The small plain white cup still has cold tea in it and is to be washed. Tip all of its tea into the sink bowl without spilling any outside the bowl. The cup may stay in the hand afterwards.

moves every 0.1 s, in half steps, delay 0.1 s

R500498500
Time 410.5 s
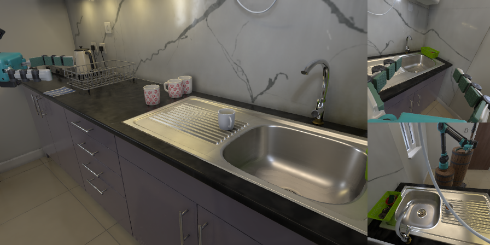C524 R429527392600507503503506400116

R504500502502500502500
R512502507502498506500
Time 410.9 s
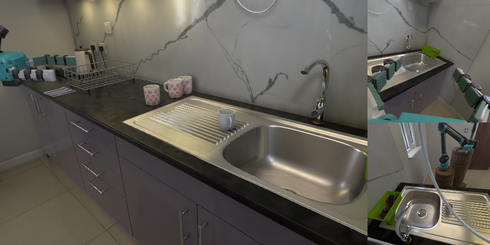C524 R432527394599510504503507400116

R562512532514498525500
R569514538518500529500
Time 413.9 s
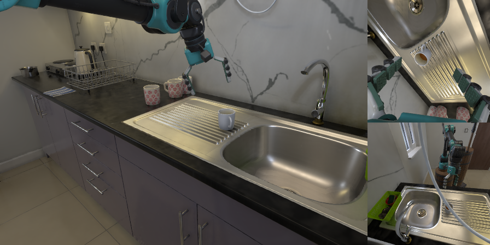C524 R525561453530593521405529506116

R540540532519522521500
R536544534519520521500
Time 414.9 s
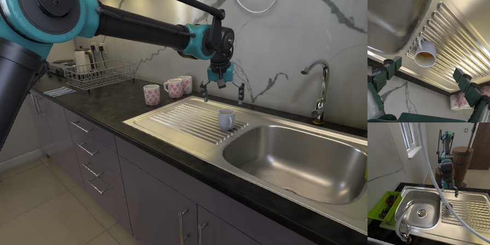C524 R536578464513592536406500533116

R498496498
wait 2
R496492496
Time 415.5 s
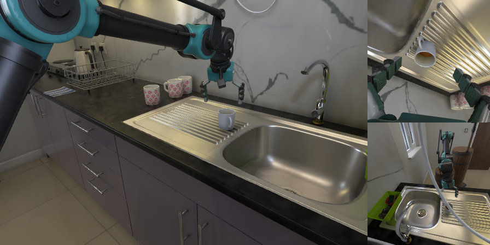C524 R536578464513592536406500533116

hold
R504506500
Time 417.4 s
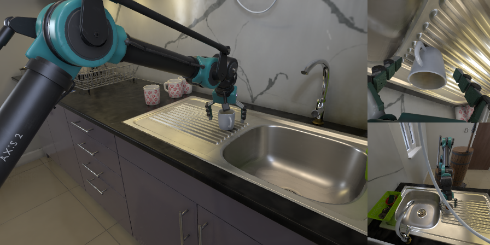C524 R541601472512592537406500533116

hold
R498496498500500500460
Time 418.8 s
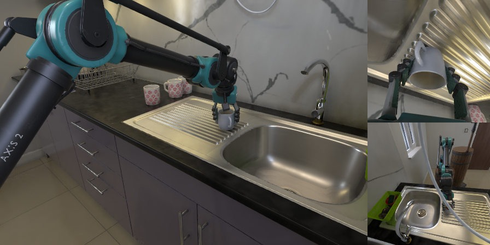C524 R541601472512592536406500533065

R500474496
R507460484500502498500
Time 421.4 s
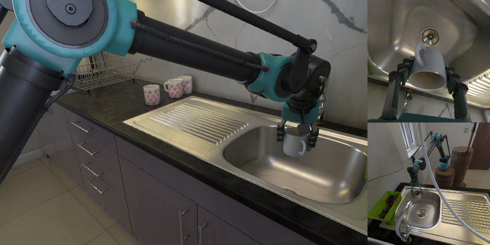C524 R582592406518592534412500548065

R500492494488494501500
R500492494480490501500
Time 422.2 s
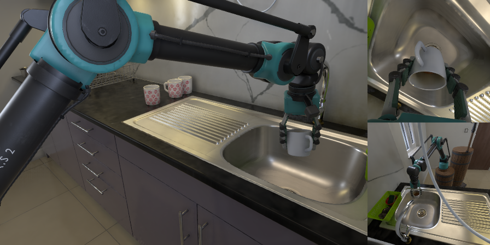C524 R583592403513599504405511530065

R506500494468484498500
R504500496468484496500
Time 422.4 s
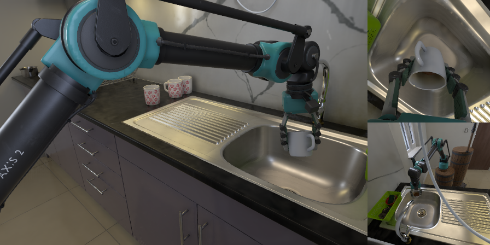C524 R584592402514599492404515523065

R504500498468484494500
R504500498468484494500
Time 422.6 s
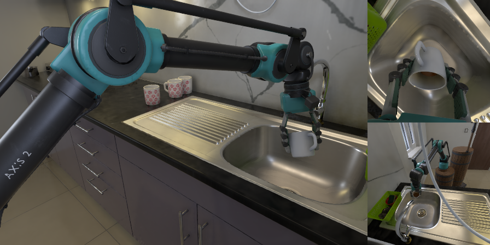C524 R585593402516597481403519515065

R506500498468484494500
R506498500467484492500
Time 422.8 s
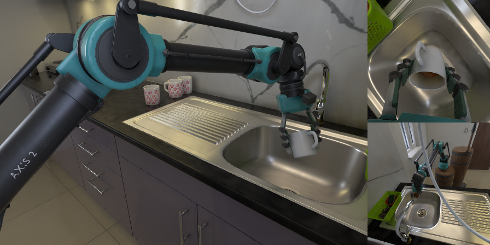C524 R586593402520593470403523506065

R504496500467484492500
R502496502469484490500
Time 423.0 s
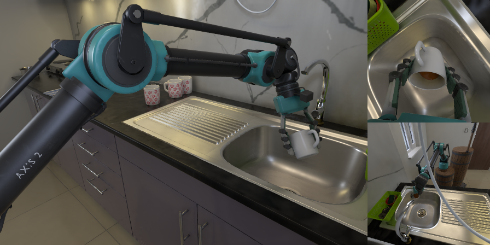C524 R586594402525588460403526497065

R502492502469484490500
R504490504469486488500
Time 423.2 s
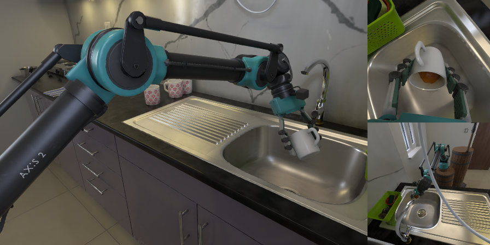C524 R587594402531582452405528488065

R504490504469486488500
R502486504469484488500
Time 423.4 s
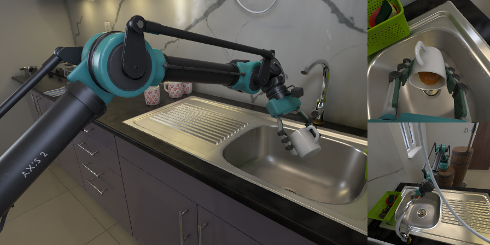C524 R588593403537574444407531479065

R500484506471484486500
R501484508471484484500
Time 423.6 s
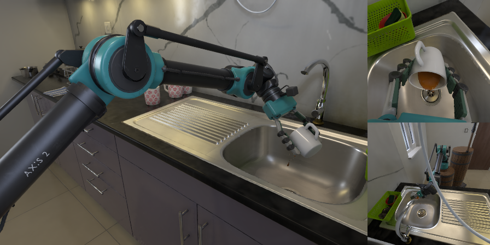C524 R588592403544565438410532469065

R501484508471484484500
R499484508473484484500
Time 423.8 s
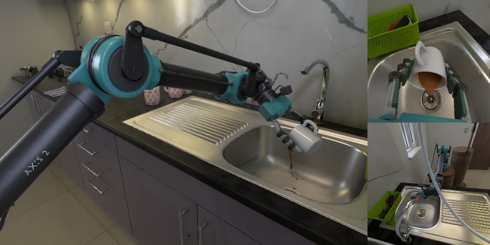C524 R588591404552555435415533460065

R497484508473484484500
R497486508473484482500
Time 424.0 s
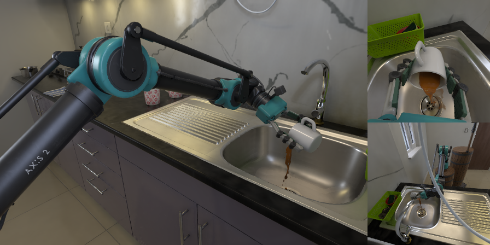C524 R589589405559545433420534451065

R497486508475486480500
R497486510475484480500
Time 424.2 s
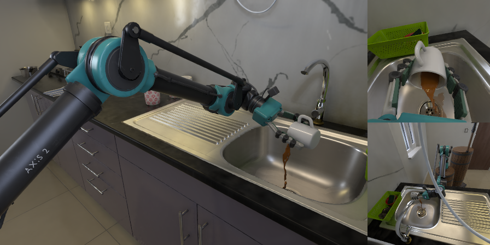C524 R588588406566533433425534443065

R495488510475484480500
R494488506477486479500
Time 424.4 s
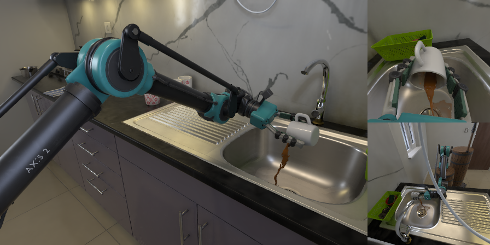C524 R588587408573521435432534435065

R494490506481488481500
R494492504487490487500
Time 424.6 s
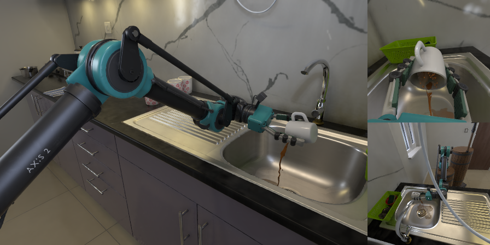C524 R588586409578509438439533428065

R496494502492494493500
R498494500496498496500
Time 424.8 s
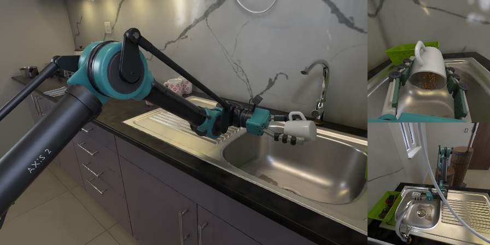C524 R587586410580501441443532424065

hold
hold
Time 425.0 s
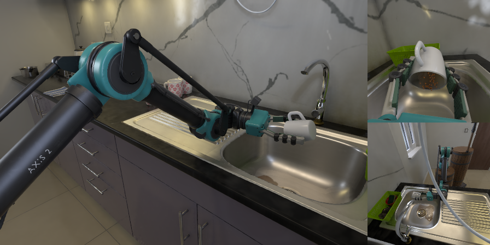C524 R587585410581499441445531423065

R500498496504502504500
R500498494509506509500
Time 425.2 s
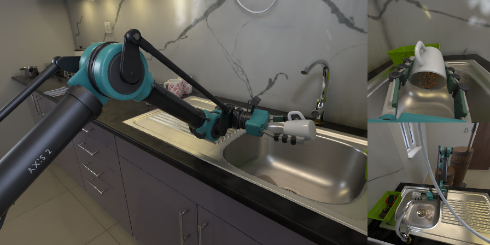C524 R587585410581499441445532423065

R501500490517510515500
R503502488523514519500
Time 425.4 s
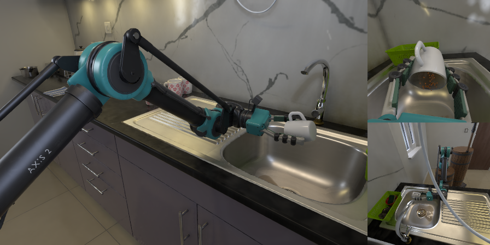C524 R587586409580503440442532425065

R503504488523516521500
R501504488525516520500
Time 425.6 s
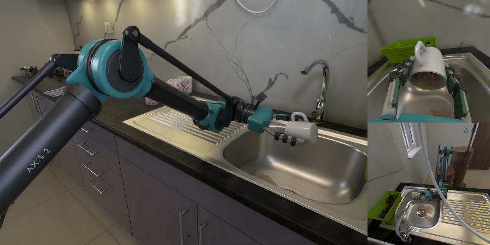C524 R588587408576514436436534431065

R499504486527516518500
R499504486527516518500
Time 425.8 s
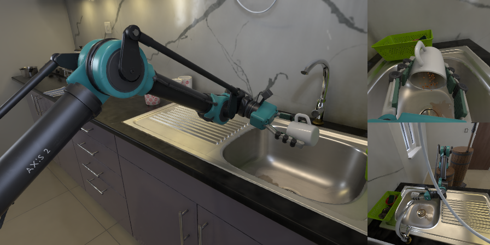C524 R588588407570526433429534439065

R497506488527516518500
R497508488527516516500
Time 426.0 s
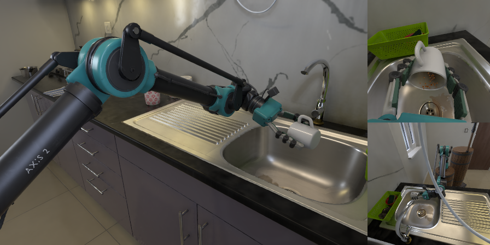C524 R589589406563538433423534447065

R497508490527514516500
R495506490529514516500
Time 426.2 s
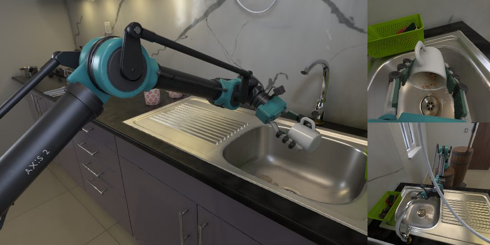C524 R588590405556549433417534456065

R495506490531516514500
R495506490531516512500
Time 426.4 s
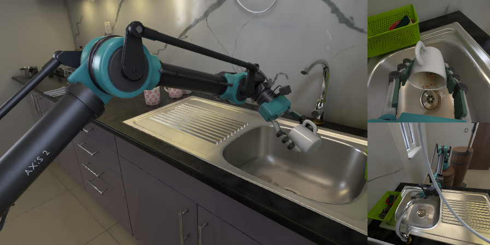C524 R588591404549560436413533464065

R494504492529516512500
R494502492531516512500
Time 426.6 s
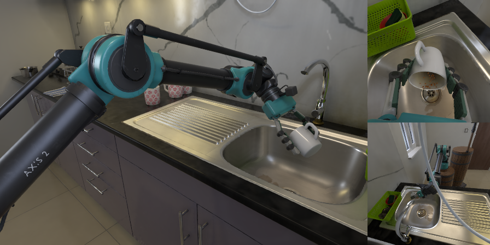C524 R588592403541569441409532474065

R494500494531516510500
R494498494531514510500
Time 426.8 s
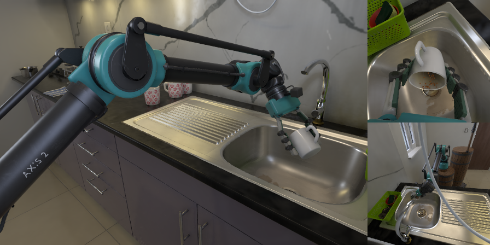C524 R587593403534578447406530483065

R492496497533514510500
R492494497533516508500
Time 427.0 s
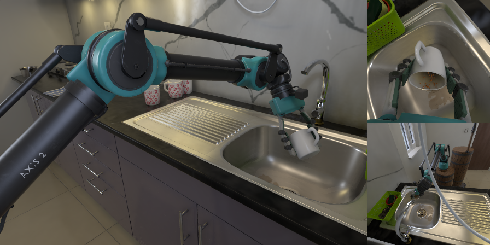C524 R587594402528585454404527492065

R492492497532516506500
R492492499532516506500
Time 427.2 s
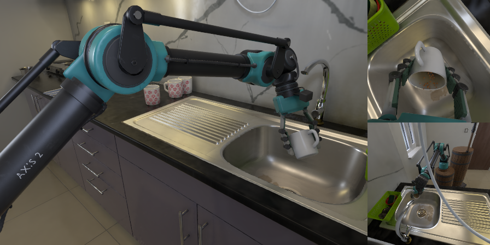C524 R586593402522591464403524501065

R492490499532516504500
R492490501532516504500
